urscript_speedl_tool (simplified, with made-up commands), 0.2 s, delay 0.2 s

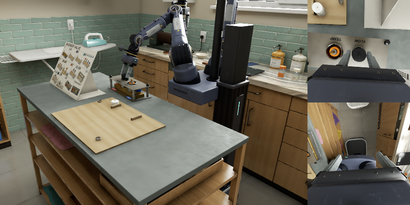R 189 197 1863, 0 100 0, 76 0 65, 110. L -172 459 1543, -32 92 -22, -60 -1 80, 51. Base. Camera 563, 0 38 92, 100 -1 0

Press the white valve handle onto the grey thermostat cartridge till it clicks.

right: speedl(in_tool([0.001, 0.002, 0.000, 0.00, 0.00, 0.00]), a=5)
right: rq_move(0)
left: speedl(in_tool([0.068, -0.018, -0.090, -0.17, -0.14, 0.45]), a=5)
left: rq_move(137)
set_base([0.000, 0.000, 0.00])
